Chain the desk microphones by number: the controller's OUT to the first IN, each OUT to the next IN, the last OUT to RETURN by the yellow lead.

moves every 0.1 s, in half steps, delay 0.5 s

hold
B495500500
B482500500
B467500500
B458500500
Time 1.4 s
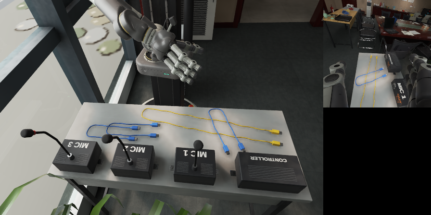C548 R519617410586542471474488404152t500408676i530590678m500590678r470590678e408577513

B460500500
B471500499
B487500499
hold
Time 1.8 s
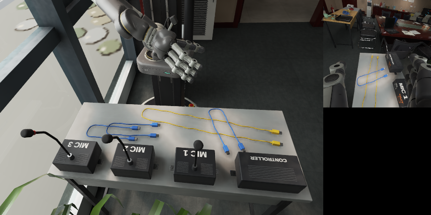C548 R521618414586542472474488404152t500408676i530590678m500590678r470590678e409577516

hold
hold
hold
hold
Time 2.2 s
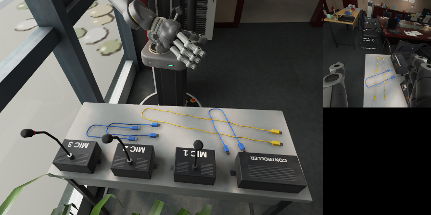C548 R526617429586542471474487404152t500408676i530590678m500590678r470590678e414577531

hold
Ri500506497r500506497
Ri500517492r500517492
Ri500522488r500522488
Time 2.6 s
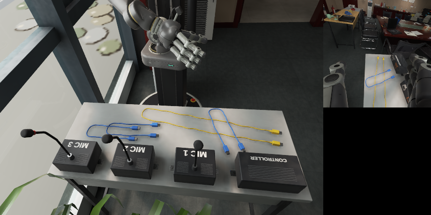C548 R525617429586542471474488404152t500408676i530590678m500590678r470590678e414577532

Ri500522487r500522487
Ri500517488r500517488
Ri500513490r500513490
hold
hold
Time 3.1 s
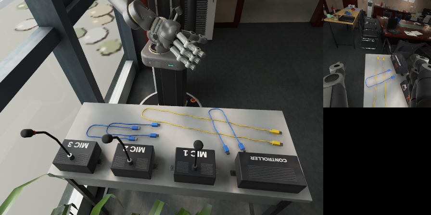C548 R525617429586542471474488404152t500408676i530597675m500590678r470597675e414577532

R504514483507504491500t500504500m500496500
R510530465516510480500t500512500m500488500
R513548442525516473500
R518560427533524470500t500510499m500490499
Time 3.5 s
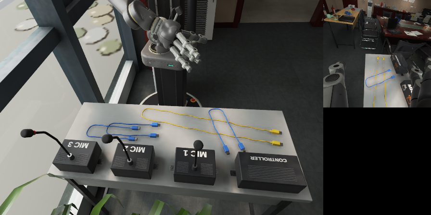C548 R525617429586542471474488404152t500407676i530621661m500590678r470621661e414577532

R523570419539532475500t500508499m500490499
R527574416543536487500t500507500m500489500
R529572418542538499500t500507500m500488500
R529570420541538509500t500507500m500487500
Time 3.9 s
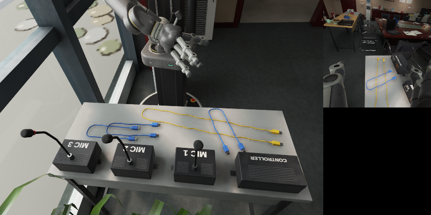C548 R527620425588538471470495405149t500412677i530624657m500585679r470624657e412579526

R528562432534534516500t500507500m500488500e606424445
R526554445527530521500t500508500m500488500e614428459
R523546451523526522500t500508499m500488500e621432468
R520534461516520518500t500509500m500488500e608446477
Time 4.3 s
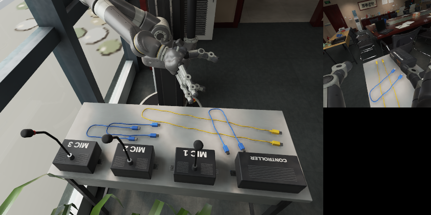C548 R533637405586534461451532419121t500425676i530625657m500569678r470625657e413582501

R517524474510514515500t500509500m500488500e587460488
R512520482506512513500t500510500m500488500e580466493
R512520482506512513500t500510500m500488500e578472495
R514522482508512513500t500510500m500488500e578478493
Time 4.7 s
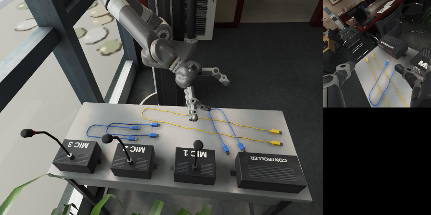C548 R538649392573551455433543440101t500431676i530625657m500556678r470625657e430570492

R514522480508510513500t500511500m500488500e580480493
R514520482508510513500t500512500m500495500e578484493
R515520486506510513500t500512500m500495500
R515520490503510512500t500512500m500496500
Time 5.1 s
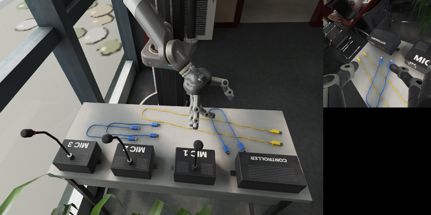C548 R541656386562563452422540452077t500441676i530625657m500541678r470625657e449562487

R515520490503508512500t500512500
R515522490505508511500t500513500m500498500e560498493
R517520490505508511500t500504499m500493498e558500493
R515522490504508514500t500512496i500497503m500479493r500497503e558502493
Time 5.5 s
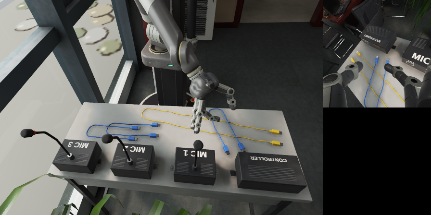C548 R545662382552571452415535460052t500453676i530625657m500528678r470625657e465558485

R515520490504508514500t500504499i500500499m500496499r500500499e556504494
R517524492503510512500t500512497i500498502m500490496r500498502e558506493
R522526495504510514500t500499502i500502498m500513504r500502498e562508495
R526528501504510516500e564510495
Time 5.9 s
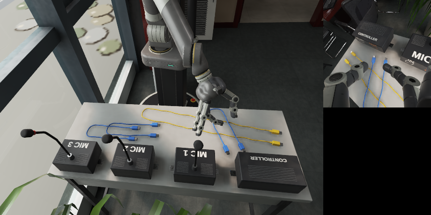C548 R548666379543576452410529467034t500467676i530625657m500525678r470625657e478557483

R528528501504510516500e564512495
R526530501502510514500i500503497r500503497e562516495
R526532501502510514500e558518493
R538542502502512516500e563528485
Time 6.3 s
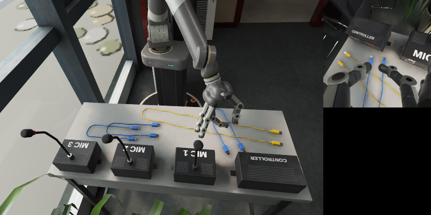C548 R551671377533581452406522473015t500475674i530623658m500514675r470623658e490558482

R555564506504514518500e584544476
R555578506502512516500e594550481
R537570504501506510500e573542488
R512548503e539526491
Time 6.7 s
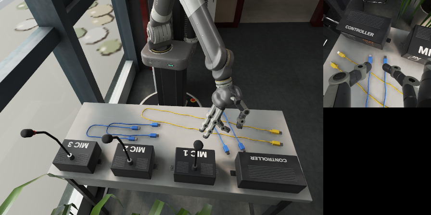C548 R557678377521585452403513480027t500474676i530621660m500524678r470621660e503561480

R500522502e514510496
Re502500500
hold
hold
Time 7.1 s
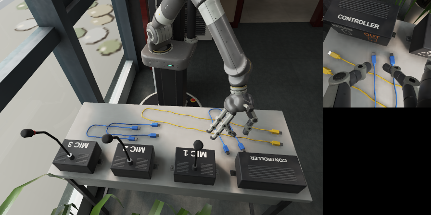C548 R567691378506588453401501489028t500473676i530622659m500524678r470622659e519570476

R502516482
R504530465498498500500
R503536471
R503528488
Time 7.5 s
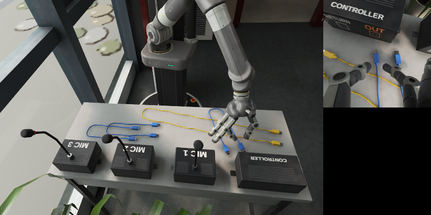C548 R568697378504588453400500490028t500473676i530622659m500524678r470622659e524573475

R502514498
R500506500
hold
hold
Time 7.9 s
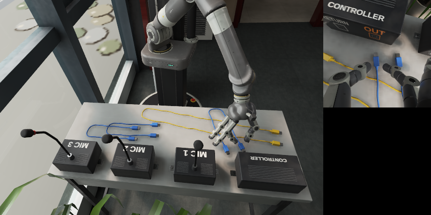C548 R569701374505588453401500490028t500473676i530622659m500524678r470622659e526576472

R500504500
R500506500
hold
hold
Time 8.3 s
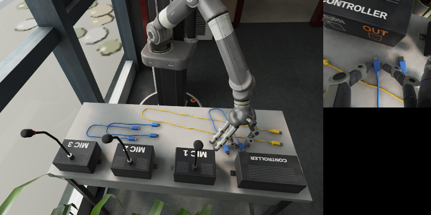C548 R569705373505588453401500489028t500473676i530622659m500524678r470622659e528579470

Rt500508500i500503497m500492500r500503497
Rt500503499i500502498m500495498r500502498
Rt500513496i500499500m500481493r500499500
Rt500523490i500497503m500467484r500497503
Rt500529486i500494504m500461477r500494504
Ri500494505m500463479r500494505
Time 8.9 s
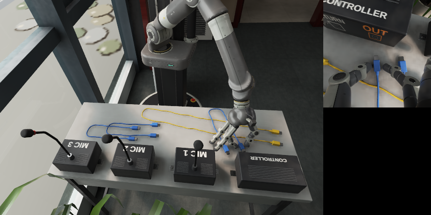C548 R569705373505588452401500489027t500474676i530622659m500524678r470622659e528579470

Rt500528487i500492505r500492505
Rt500527487i500492505r500492505
Ri500492505r500492505
Ri500492505r500492505
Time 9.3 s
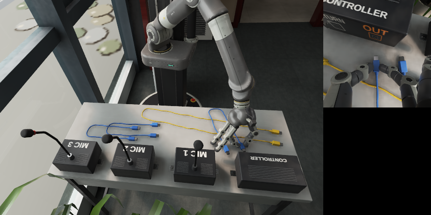C548 R569705373505588452401500489011t500480674i530618663m500514675r470618663e528579470

Ri500492505r500492505
hold
Rr500492505
R500500500
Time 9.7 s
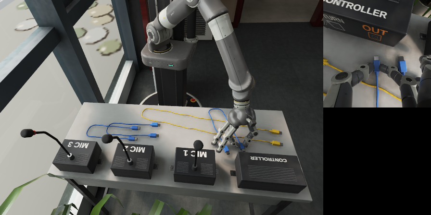C548 R569705373505588453401500489010t500481674i530608669m500514675r470611667e528579470

R500492500
R504478504500502496500r500492505
R509462507500506496500r500493504
R520460514500518496500t500522490i500499500m500469484r500494503
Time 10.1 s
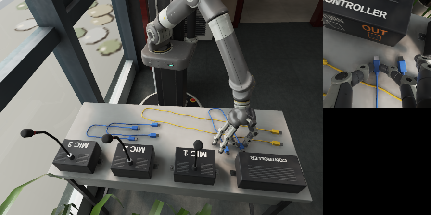C548 R569705373504588453401499489010t500481674i530600675m500514675r470610668e528579470

R539472522499534494500t500517493i500497501m500476489r500494503
R542490513499540494500t500512496i500496502m500483494r500495502
R523504487500534496500t500516494m500478490
R503508475500522498500t500519492i500498501m500474487
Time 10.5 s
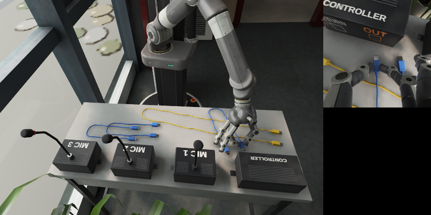C548 R570702373505588453400500490010t500481674i530599675m500514675r470602673e527578471

R498506486t500522490i500500499m500470484r500499500
R500500498t500521491m500470485r500498500
Rt500515494i500498501m500478490r500496501
Rt500511496i500496502m500484494
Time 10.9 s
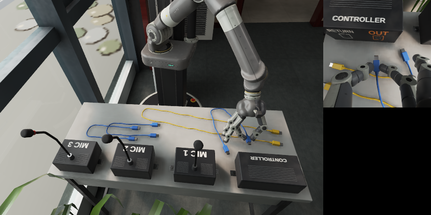C548 R577697376497588452401504514011t500480675i530596676m500515676r470596676e534578477

Ri500497501r500500501
R500498498i500499500r500502500
R497498488498502500500e495504491
R495500478i500502499r500501499e496510484
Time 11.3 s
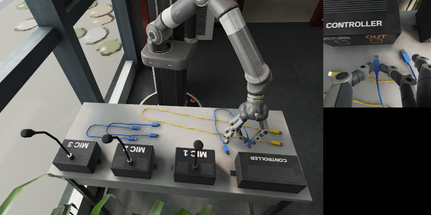C548 R576698373494588452402505521011t500481675i530595676m500515676r470593677e537581475

R495500470
R495500470
R495500474
R495498478
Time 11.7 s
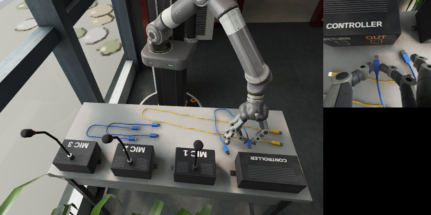C548 R576698373494588452402505521011t500480675i530592677m500515676r470593677e537581475

R496498482
R498500486
R499500488
R499500490
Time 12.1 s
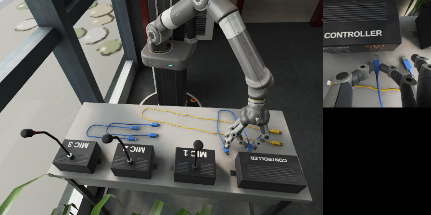C548 R575698367494587452402505521011t500480675i530593677m500515676r470593677e536584471

R497500492
R497498492
Rt500514494i500501500m500479490r500501500
Rt500517493m500475488
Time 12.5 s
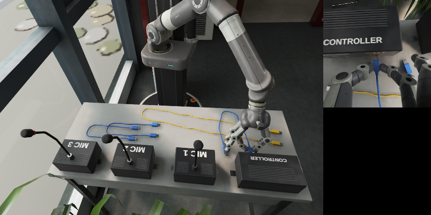C548 R575698362494587452402505521011t500480675i530594677m500515676r470594677e535586468

Rt500520491m500471485
Rt500523489m500467482
R500500496t500527486m500462477
R499502492
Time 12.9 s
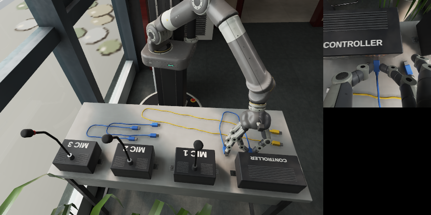C548 R574698362494587452402505521011t500480675i530594677m500515676r470594677e535586468

R496502486t500527487m500461477
R496502482
R496504482
R494506481
R494506479
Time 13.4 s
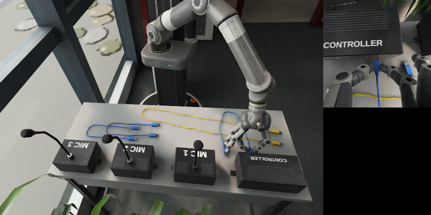C548 R575698361494587452402505521010t500481674i530595677m500515676r470595676e535587468

R496506482
R496504486
R497502490
R498500496
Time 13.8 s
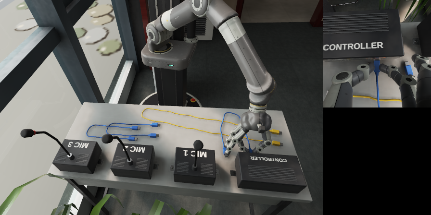C548 R575698360494588452402505521010t500482674i530595677m500515676r470595676e535588466

R498500500
R498498502
hold
hold
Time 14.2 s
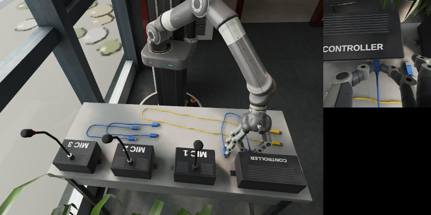C548 R574698359494587452402505521010t500482674i530595677m500515676r470595676e535588466

hold
Rt500515494m500479491
Rt500501500m500499500
Rt500499500m500501500
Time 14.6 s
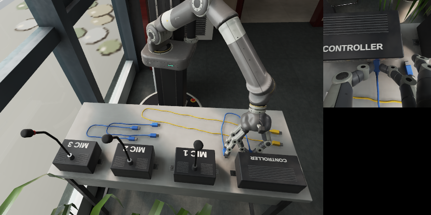C548 R574698359494587452402505521010t500481675i530595677m500514676r470595676e535588466

Rt500498500m500502500
Rt500497499m500503499
hold
Rt500498500m500502500
R500500500
Rt500498500i500515492m500503501r500515492
Rt500498501i500519489m500504502r500517491
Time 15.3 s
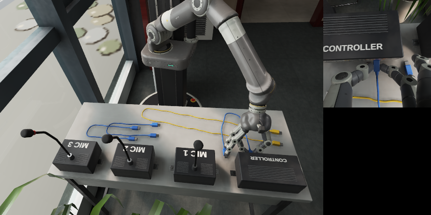C548 R574698359494587452402505521015t500479675i530595677m500517676r470595676e535587467

R498488504t500497501i500519489m500504502r500520487
R497468512i500516489m500503501r500515489
R479462527500502502500i500511491r500513490
R447472546502504504500i500507494
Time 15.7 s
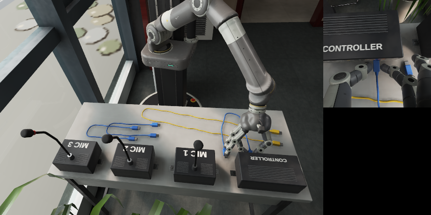C548 R574698359494587452402505521020t500476675i530595676m500519676r470595676e535587466

R424490557504506504500i500505496m500501500r500504496
R414502556504508504500r500501499
R428516541504508504500r500501499
R453530513504506504500
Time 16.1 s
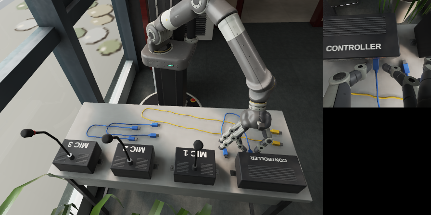C548 R573693361494587452402505522026t500474676i530619662m500523678r470618662e534585468

R475532497504506504500
R491518495
hold
hold
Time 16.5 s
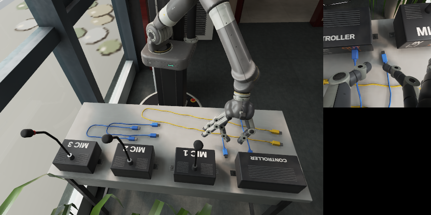C548 R557692373489588454404502526027t500474676i530624658m500524678r470624657e529575476

hold
R496510484e496510482
R491520471
R489530471
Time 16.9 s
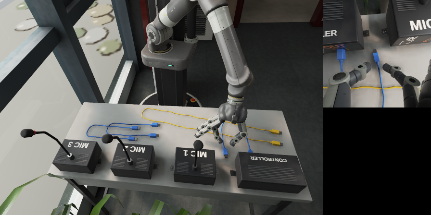C548 R552697373487589456404500529027t500474676i530625657m500524678r470625657e529576475

R494530481
R497526490
R499518494
hold
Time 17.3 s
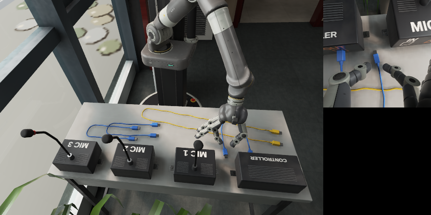C548 R552698371486589456404500529027t500474676i530625657m500524678r470625657e529576474

R498504502
hold
hold
Rt500503500m500496500
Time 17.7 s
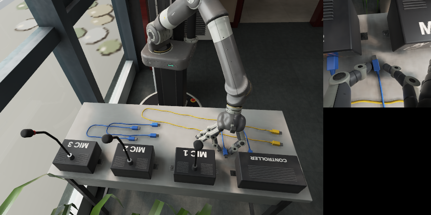C548 R551704367486589456404500529027t500474676i530625657m500524678r470625657e529581469

Rt500510500m500489500
Rt500507498i500498502m500489497r500498502
Rt500518494i500495505m500475489r500493506
Rt500528487i500493506m500462478
Rt500530486i500492507m500461477r500492506
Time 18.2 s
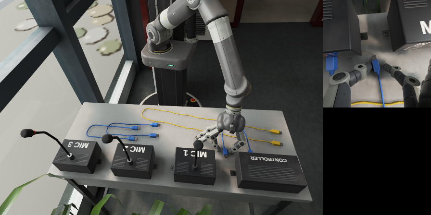C548 R551705367487589456404500529027t500474676i530625657m500524678r470625657e530581468

Ri500492506r500492506
Ri500492506r500492506
Rt500527487i500492506r500492505
Ri500492505r500492505
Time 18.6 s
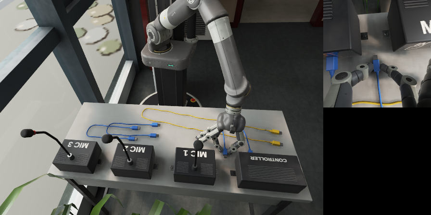C548 R551705367487589456404500529012t500480675i530622660m500515676r470621660e530581468

Ri500495503r500492505
Rr500492505
Ri500496502r500492505
hold
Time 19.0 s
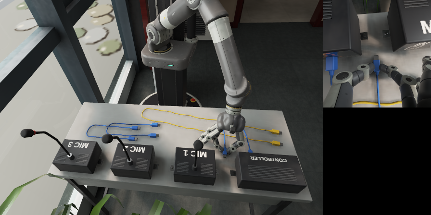C548 R551705367487589456404500529010t500482674i530613666m500515676r470613666e530581468

Ri500495503m500462478r500492505
Ri500495502r500492505
hold
hold
Ri500496502r500493504
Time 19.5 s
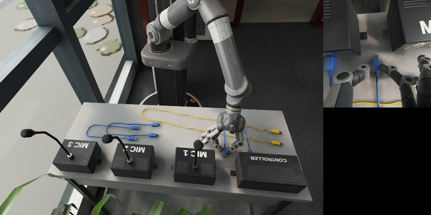C548 R550705367486589456404499529008t500483674i530605671m500514676r470609669e530582468

hold
hold
hold
hold
hold
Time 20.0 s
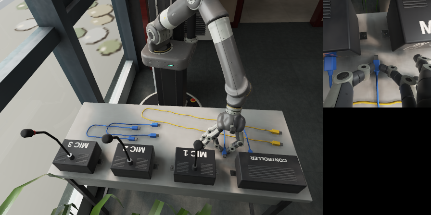C548 R550705367485589457404499529008t500483674i530598675m500514676r470608670e530582468

hold
hold
hold
hold
hold
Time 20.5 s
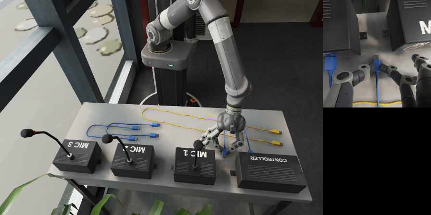C548 R550705367485589457404499529008t500483674i530595677m500514676r470607670e530582468

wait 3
R502496500
R500486500
R493472507
R480460518t500524488i500499500m500464480r500495502
R460464539t500519491i500497501m500471485r500495503
R444478555498498500500t500514494i500495502m500478490r500493503
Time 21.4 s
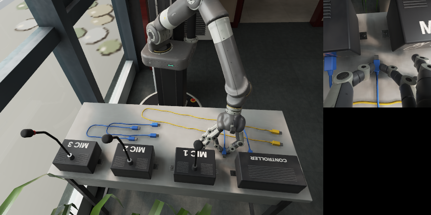C548 R550705367485589457404498529009t500483674i530595677m500515676r470607670e530582468

R431490564498496498500t500510496i500497501m500483493
R426496559i500499500r500498500
R440506525500498500500t500513495i500502499m500480492r500499500
R466512488i500503499
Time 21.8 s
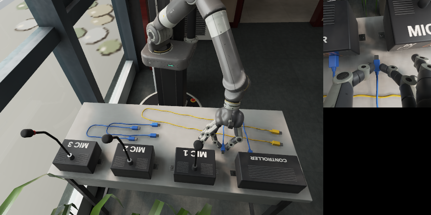C548 R546698371486589456404500529010t500483674i530593677m500515677r470599675e526575473

R486512480500500502500t500512495m500482493
Ri500502499m500483493
hold
R500498500r500501500
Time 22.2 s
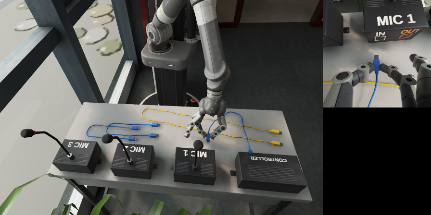C548 R532696382488588454404501527011t500482675i530591678m500516677r470594677e520567481

hold
hold
hold
hold
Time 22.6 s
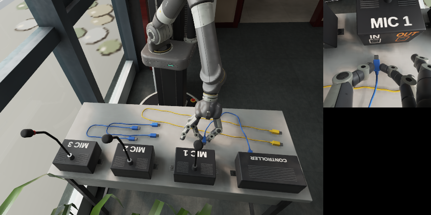C548 R530698379488588454404501526011t500482675i530593677m500516677r470594677e519568479

hold
hold
hold
hold
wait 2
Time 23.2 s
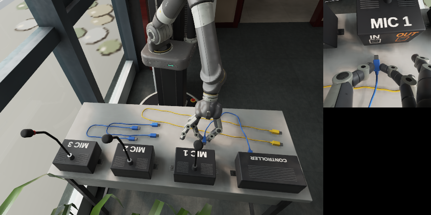C548 R530698379488588454404501526011t500482675i530594676m500516677r470595677e519568479

hold
hold
hold
Rt500513495m500482493
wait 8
